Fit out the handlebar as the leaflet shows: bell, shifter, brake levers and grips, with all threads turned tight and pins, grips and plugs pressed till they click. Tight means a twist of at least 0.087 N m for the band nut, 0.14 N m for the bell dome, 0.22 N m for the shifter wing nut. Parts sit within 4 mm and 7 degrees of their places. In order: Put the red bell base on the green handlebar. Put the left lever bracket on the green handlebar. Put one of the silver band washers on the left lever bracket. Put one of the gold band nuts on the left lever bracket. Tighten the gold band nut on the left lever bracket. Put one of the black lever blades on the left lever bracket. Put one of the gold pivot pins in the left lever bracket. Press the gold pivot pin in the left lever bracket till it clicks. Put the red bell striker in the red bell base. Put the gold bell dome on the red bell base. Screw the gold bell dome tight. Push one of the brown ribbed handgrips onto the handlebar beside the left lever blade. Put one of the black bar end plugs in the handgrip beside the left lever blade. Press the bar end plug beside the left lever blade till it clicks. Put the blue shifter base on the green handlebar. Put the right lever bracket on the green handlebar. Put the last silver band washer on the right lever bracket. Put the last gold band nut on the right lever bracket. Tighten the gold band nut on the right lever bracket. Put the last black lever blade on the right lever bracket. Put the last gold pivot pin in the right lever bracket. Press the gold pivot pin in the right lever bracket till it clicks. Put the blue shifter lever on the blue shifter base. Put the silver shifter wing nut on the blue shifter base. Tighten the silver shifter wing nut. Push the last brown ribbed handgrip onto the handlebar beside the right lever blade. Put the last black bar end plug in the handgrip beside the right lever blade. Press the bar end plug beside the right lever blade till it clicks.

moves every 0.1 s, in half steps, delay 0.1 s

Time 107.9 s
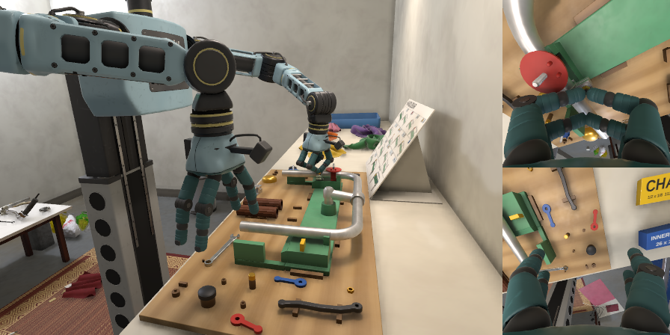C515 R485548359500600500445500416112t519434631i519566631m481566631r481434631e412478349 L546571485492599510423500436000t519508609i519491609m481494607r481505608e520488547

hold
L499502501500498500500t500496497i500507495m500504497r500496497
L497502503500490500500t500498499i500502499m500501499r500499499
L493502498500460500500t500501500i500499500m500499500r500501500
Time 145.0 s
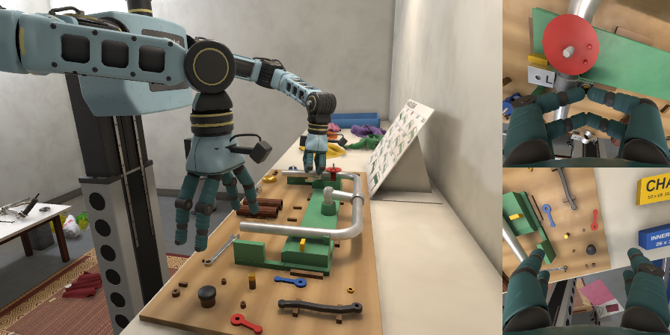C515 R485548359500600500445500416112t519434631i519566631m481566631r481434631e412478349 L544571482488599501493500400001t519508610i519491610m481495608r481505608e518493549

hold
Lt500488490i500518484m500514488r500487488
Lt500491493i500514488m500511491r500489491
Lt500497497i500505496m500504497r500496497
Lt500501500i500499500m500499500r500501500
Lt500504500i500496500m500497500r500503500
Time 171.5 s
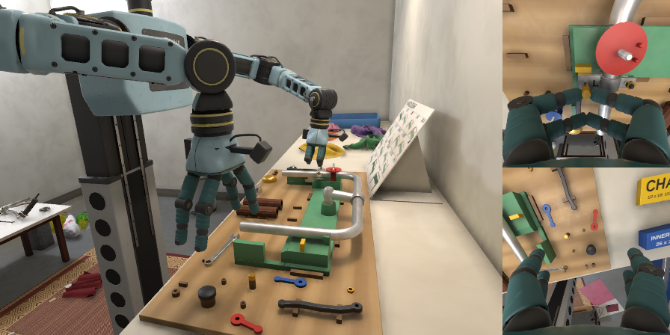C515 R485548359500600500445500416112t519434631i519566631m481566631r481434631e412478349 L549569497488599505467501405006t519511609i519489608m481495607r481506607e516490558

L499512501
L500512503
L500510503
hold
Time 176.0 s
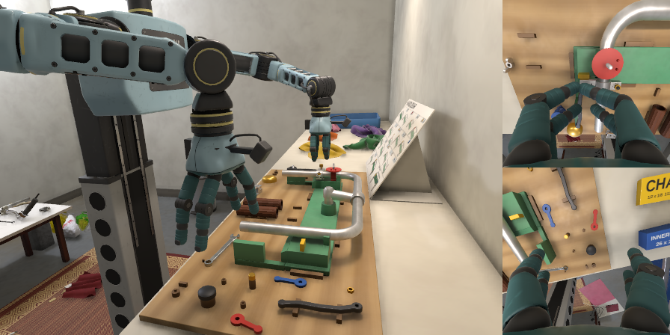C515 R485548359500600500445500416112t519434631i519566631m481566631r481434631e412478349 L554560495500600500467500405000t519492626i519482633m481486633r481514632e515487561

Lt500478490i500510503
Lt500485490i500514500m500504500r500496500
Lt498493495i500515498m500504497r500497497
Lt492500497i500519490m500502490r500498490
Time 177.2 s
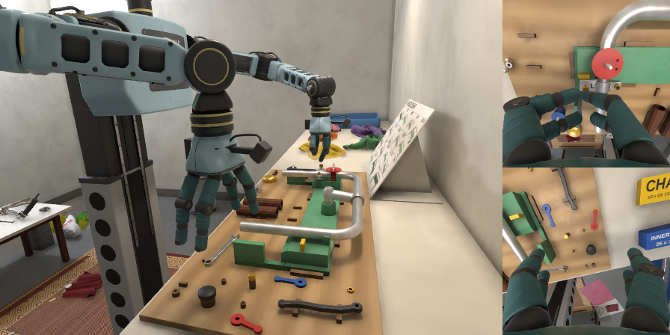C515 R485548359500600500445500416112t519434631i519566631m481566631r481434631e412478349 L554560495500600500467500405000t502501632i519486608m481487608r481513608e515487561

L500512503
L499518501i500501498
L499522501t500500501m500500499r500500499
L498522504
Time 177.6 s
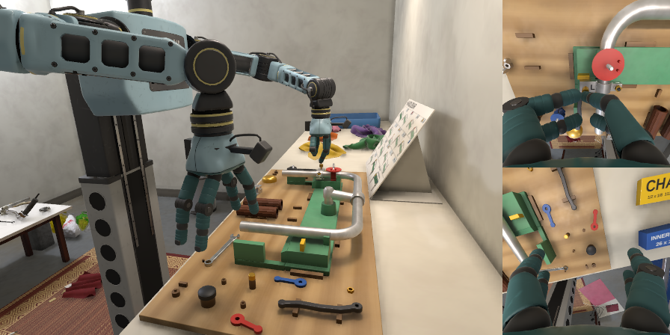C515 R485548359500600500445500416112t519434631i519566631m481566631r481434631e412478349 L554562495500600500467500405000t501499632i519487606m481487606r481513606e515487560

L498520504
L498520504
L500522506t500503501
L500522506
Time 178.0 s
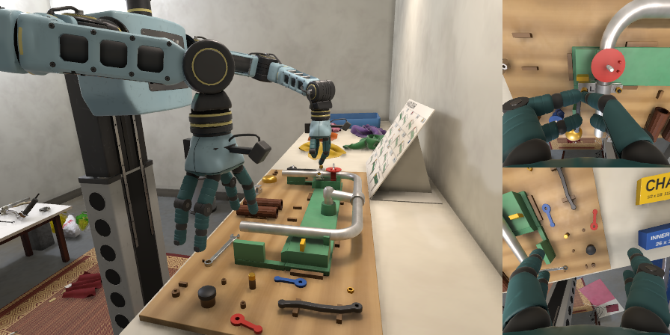C515 R485548359500600500445500416112t519434631i519566631m481566631r481434631e412478349 L554563495500600500467500405000t501497631i519487605m481487605r481513605e515488560

L500520506
Lt500504501
Lt500504502
Lt500505502
hold
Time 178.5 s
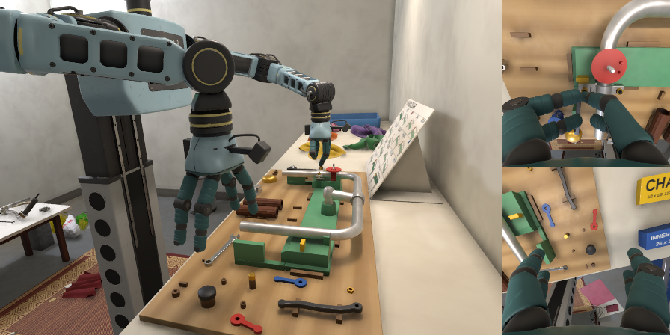C515 R485548359500600500445500416112t519434631i519566631m481566631r481434631e412478349 L554564495500600500467500405000t501497631i519487605m481487605r481513605e515488560

Lt500506502
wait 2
L498512504
L498506504
L493496507
L485484508
L474470510t500505502
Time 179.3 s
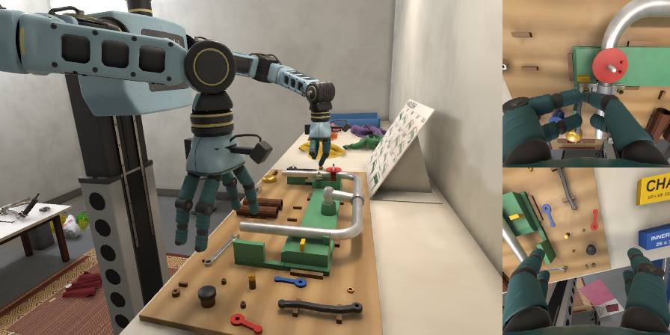C515 R486548359500600500445500416112t519434631i519566631m481566631r481434631e412478349 L553564495500600500467500405000t501500632i519487605m481487605r481513605e515488560

L465460513t500501501e495476518
L464464514t500497499
L471472513
L483486511t500497499
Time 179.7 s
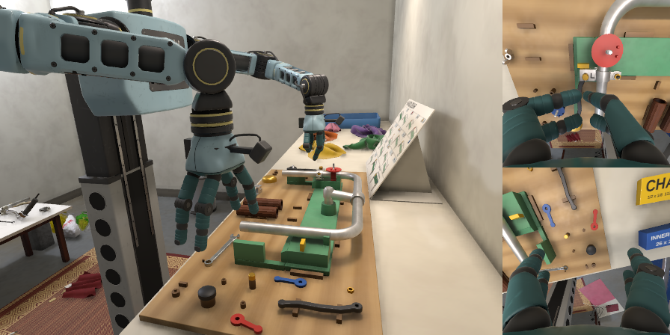C515 R485548359500600500445500416112t519434631i519566631m481566631r481434631e412478349 L549558497501600500467500405000t501502633i519487605m481487605r481513605e513485564

hold
L496498504
hold
hold
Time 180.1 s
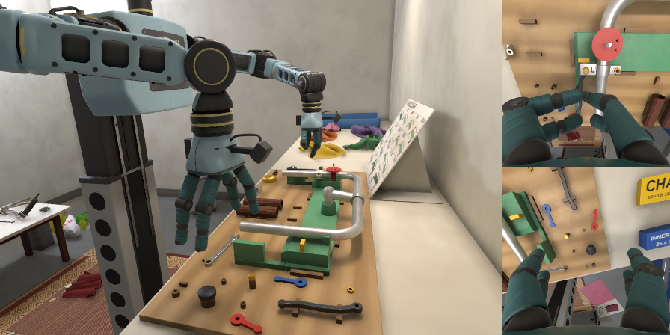C515 R485548359500600500445500416112t519434631i519566631m481566631r481434631e412478349 L547557498500600500467500405000t501500632i519487605m481487605r481513605e513484566

hold
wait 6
L500494503
L500486503
L500478503
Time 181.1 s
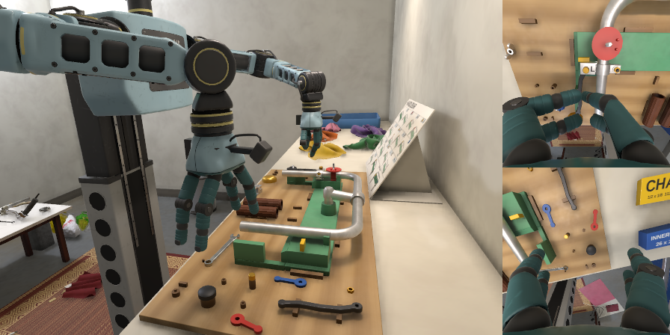C515 R485548359500600500445500416112t519434631i519566631m481566631r481434631e412478349 L547556498500600500467500405000t501500632i519487605m481487605r481513605e513484566

L500478503
L499484501
L499490501
hold
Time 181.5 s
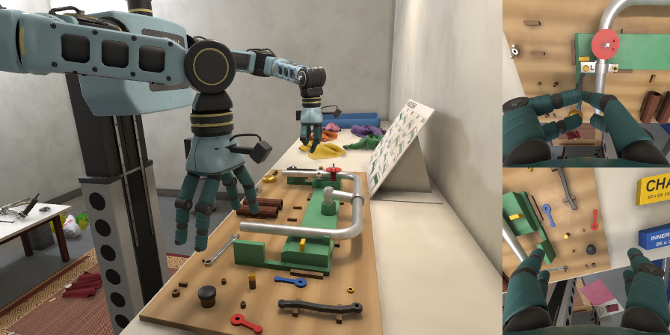C515 R485548359500600500445500416112t519434631i519566631m481566631r481434631e412478349 L547553498500600500467500405000t501500632i519487605m481487605r481513605e512483566

hold
hold
hold
B500504500
B498516500
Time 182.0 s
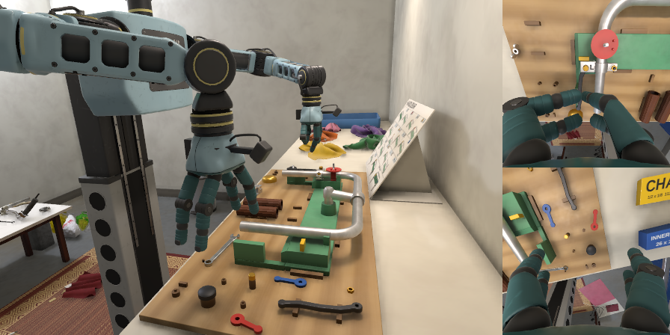C515 R485548359500600500445500416112t519434631i519566631m481566631r481434631e412478349 L547552497500600500467500405000t501500632i519487605m481487605r481513605e513483566

B497531500
B495544500
B494551501
B495554500
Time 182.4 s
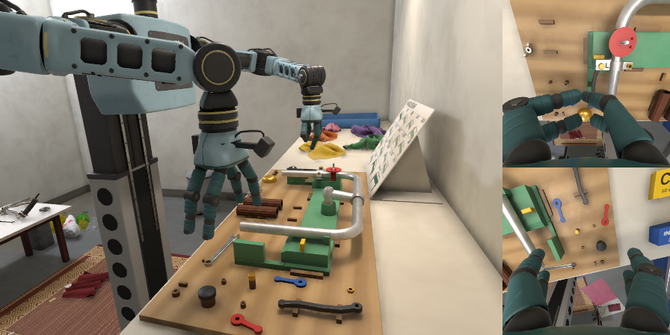C515 R488547371500600500445500416112t519434631i519566631m481566631r481434631e414478360 L549552509500600500467500405000t501500632i519487605m481487605r481513605e515483577

B496544500
B497529500
B499512500
hold
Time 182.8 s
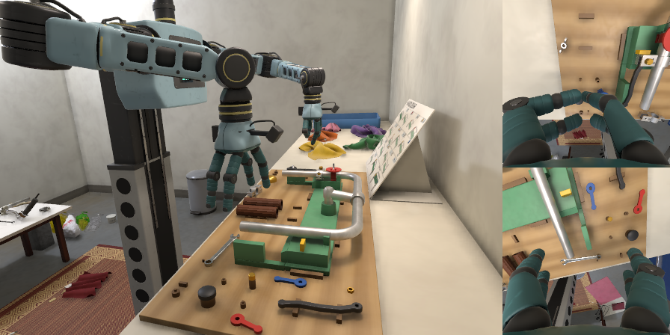C515 R492548391500600500445500416112t519434631i519566631m481566631r481434631e418478380 L554553529500600500467500405000t501500632i519487605m481487605r481513605e520483595

hold
hold
hold
hold
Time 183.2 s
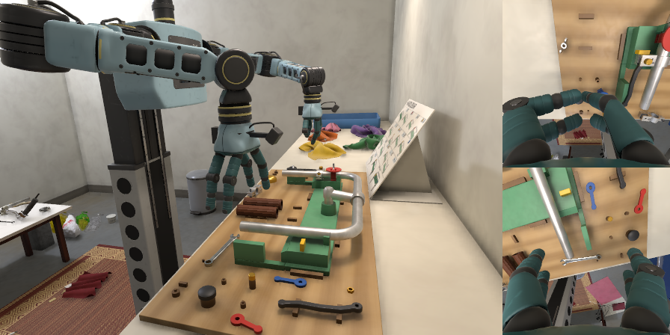C515 R492548389500600500445500416112t519434631i519566631m481566631r481434631e418478380 L554552528500600500467500405000t501500632i519487605m481487605r481513605e520483595

hold
L499502501
hold
hold
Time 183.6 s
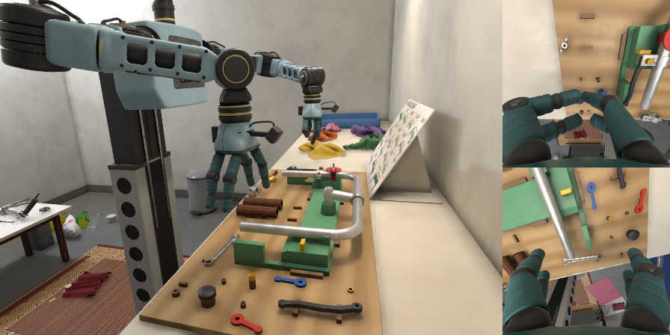C515 R492548390500600500445500416112t519434631i519566631m481566631r481434631e418478380 L554552528500600500467500405000t501500632i519487605m481487605r481513605e520483595

hold
hold
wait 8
R499502496500510500500t500511500i500489500m500490500r500510500 L496498520500496500500
R499504490500524500500t500512500i500488500m500488500r500512500 L495496545500490500500
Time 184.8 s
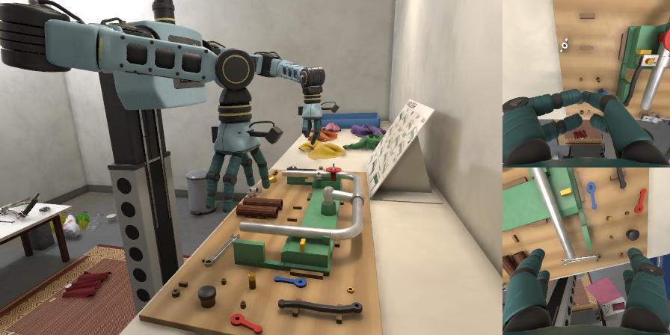C515 R492548390500600500445500416112t519434631i519566631m481566631r481434631e418478380 L554552528500600500467500405000t501500632i519487605m481487605r481513605e520483595

R500506479500548500500t500511500i500489500m500489500r500511500 L492492586500482500500
R499510469500570500500t500511499i500490499m500490499r500510499 L489490621500474500500
R499512460499586501500t500511498i500489500m500489500r500511500 L486486645500470500500
R501512456497596500500t500511492i500489495m500489495r500511495 L485486652500468500500
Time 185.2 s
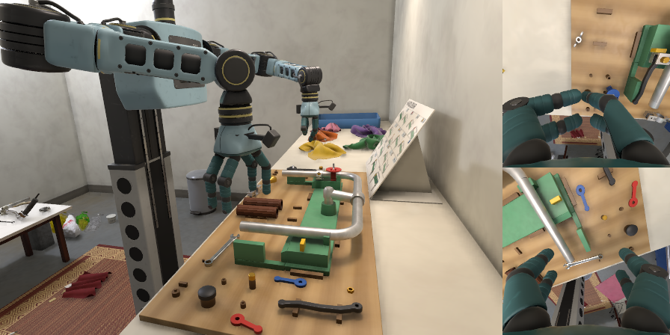C515 R492549387500600501429500430088t519449631i519552631m481553631r481447631e418478380 L553551539500600500475500403000t501500632i519487605m481487605r481513605e514482604

R501512453497602500500t500515484i500488488m500488488r500512488 L487488631500472500500
R501514450497604500500t500515483i500483482m500483482r500517482 L490492601501478501500
R501514450500604500500t500512488i500486485m500486485r500514485 L494496562
R501514450500604500500t500509493i500490489m500489489r500511489
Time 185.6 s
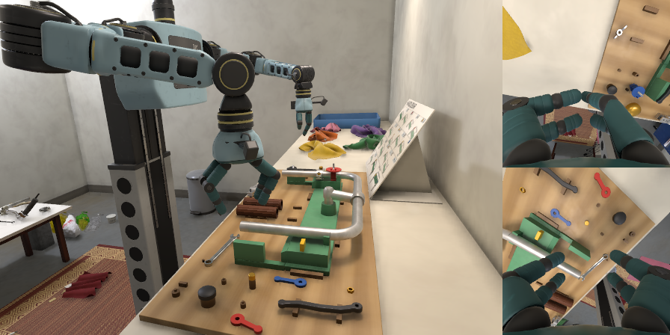C515 R492550380500600500403500476053t519468617i519536622m481536622r481464622e418478380 L551549560501600499491499400000t501500632i519487605m481487605r481513605e501479616

R501514450497604500500t500508496i500492493m500492493r500508493
R501514450497604500500t500502498i500493496m500493496r500507496
R501514450497604500500t500503499i500498498m500498498r500502498 L497502503
R501512450497604500500i500497499m500497499r500503499
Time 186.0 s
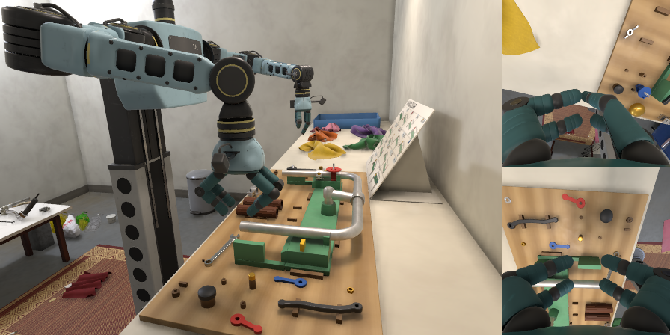C515 R493553372499600500406499533031t519478609i519524610m481524610r481476610e419479380 L551549564500600500493500400000t501500632i519487605m481487605r481513605e499479618

R501514450499604501500t500503499i500497498m500497498r500503498
R499514452500604500500t500500499i500499499m500499499r500501499
R501514450500604500500t500499500i500499500m500499500r500501500e517496498
R501512450497604500500t500499501e518496499
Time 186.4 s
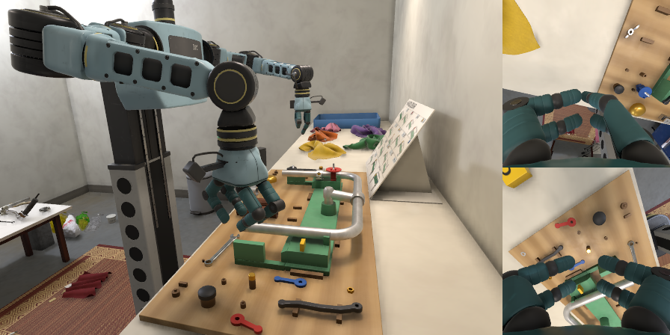C515 R493555364499600501439499579026t519480609i519521608m481521608r481479608e422480380 L551549564500600500493500400000t501500632i519487605m481487605r481513605e499479618

R501512450497604500500e517502501
R499512452497604500500e518506499
R499514452497604500500
R499514452500602500500
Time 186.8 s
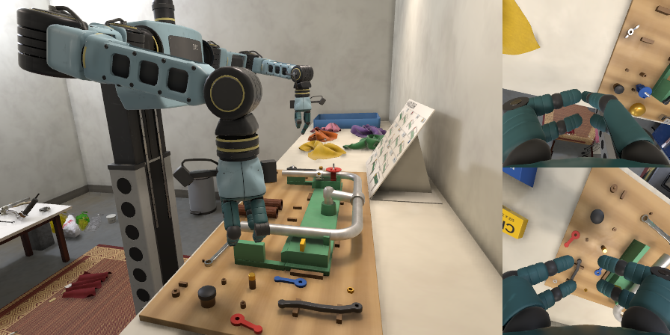C515 R494557356499600500492499600027t519478609i519521609m481521609r481479609e424480380 L551549564500600500493500400000t501500632i519487605m481487605r481513605e499479618

R501520453500598500500
R500528459499588499500
R500548467497568500500
R500566479497546500500
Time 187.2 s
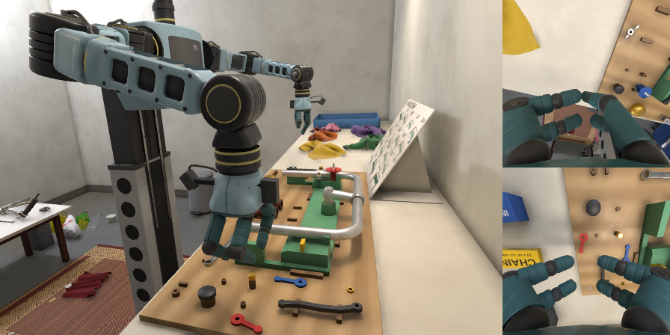C515 R494559348500600501544499590027t519478609i519521609m481521609r481479609e428482380 L551549564500600500493500400000t501500632i519487605m481487605r481513605e499479618

R498582489
R499588496499512499500
R499576499
R497560500
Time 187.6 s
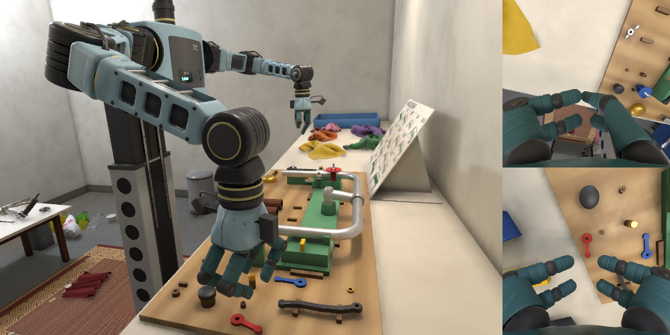C515 R494571345499600501562500579027t519478609i519521609m481521609r481479609e434486381 L551549564500600500493500400000t501500632i519487605m481487605r481513605e499479618

R499536501
hold
hold
hold
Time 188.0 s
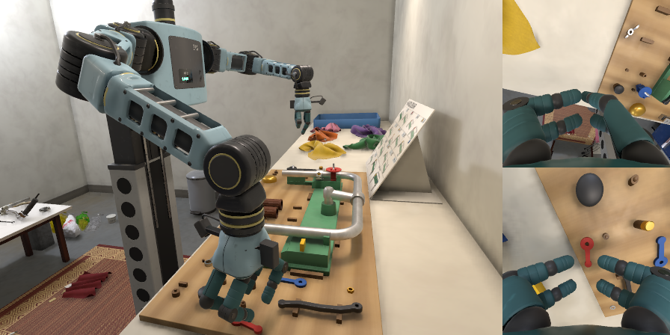C515 R494578345500600501562500578027t519478609i519521609m481521609r481479609e436490382 L551549564500600500493500400000t501500632i519487605m481487605r481513605e499479618

hold
hold
R497502500
R499502499
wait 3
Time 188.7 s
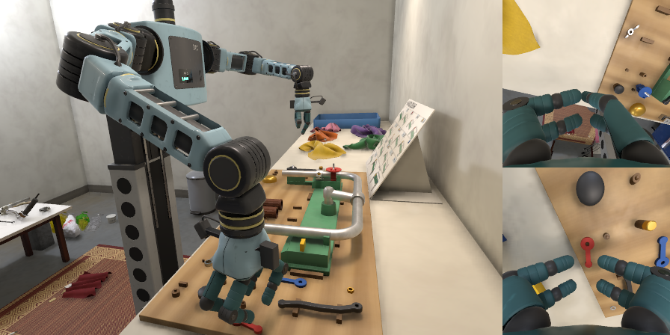C515 R494579345500600500562500578027t519478609i519521609m481521609r481479609e436490382 L551549564500600500493500400000t501500632i519487605m481487605r481513605e499479618

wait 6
R497508503500498500500
R496516504500496500500
R494528508500494500500
R494538511500494500500
R495542510500494500500
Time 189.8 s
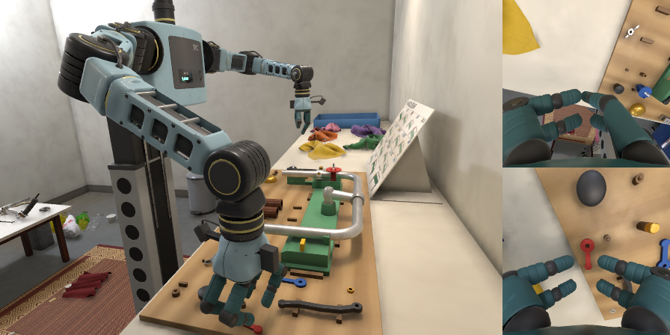C515 R494580346500600500561500580027t519478609i519521609m481521609r481479609e437491382 L551549564500600500493500400000t501500632i519487605m481487605r481513605e499479618

R495538507
R496530504499496501500
R497520503
hold
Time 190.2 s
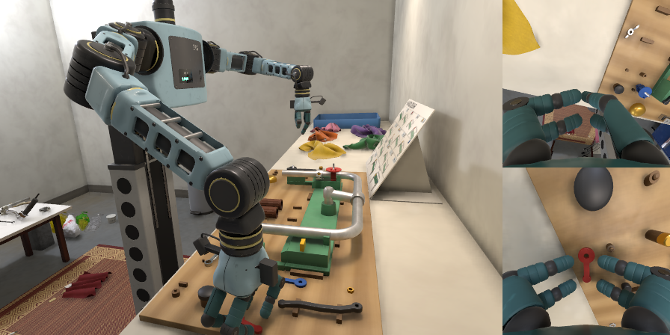C515 R493586347500600500558500581027t519478609i519521609m481521609r481479609e438493383 L551549564500600500493500400000t501500632i519487605m481487605r481513605e499479618

hold
hold
hold
Rt500505500i500495500m500495500r500505500
hold
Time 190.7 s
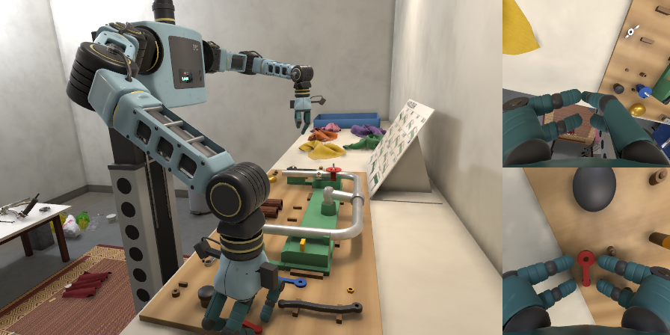C515 R493588347499600500558500582027t519478609i519521609m481521609r481479609e439494384 L551549564500600500493500400000t501500632i519487605m481487605r481513605e499479618

Rt500505500i500495500m500495500r500505500
Rt500505500i500495500m500495500r500505500
Rt500505500i500495500m500495500r500505500
Rt500500499i500501500m500495500r500505500
